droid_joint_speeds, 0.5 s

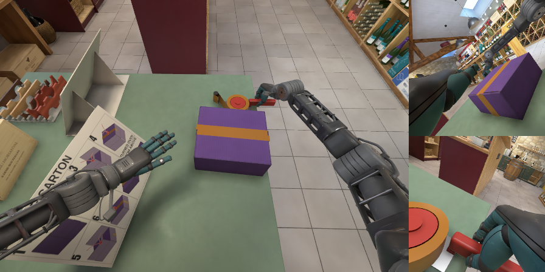R joints 40 47 -33 54 56 -41 19, 681 -536 31, 14 18 -97, 92 -38 6, 15, tips 16 24 124, 21 55 126, 4 54 125, -13 53 122. L joints 93 46 -118 110 28 5 51, 499 8 164, 20 -47 -86, -28 81 -51, 28, tips 56 -104 75, 26 -141 100, 4 -153 102, -18 -145 97. Torso joints 318. Base. Head -25 58. Camera 222 -29 708, 48 -22 -85, -42 -91 0

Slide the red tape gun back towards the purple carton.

[0.26, -0.36, -0.09, -0.29, -0.09, 0.03, -0.17, 0.99, -0.002, 0.000, 0.000, 0.000, 0.000, 0.000, 0.000, 0.000, 0.000, 0.000, 0.000, 0.000, 0.00, 0.00, 0.00, 0.00, 0.00, 0.00, 0.00, 0.70, 0.000, 0.000, 0.000, 0.000, 0.000, 0.000, 0.000, 0.000, 0.000, 0.000, 0.000, 0.000, 0.000, 0.000, 0.000, 0.000, 0.00, 0.00]
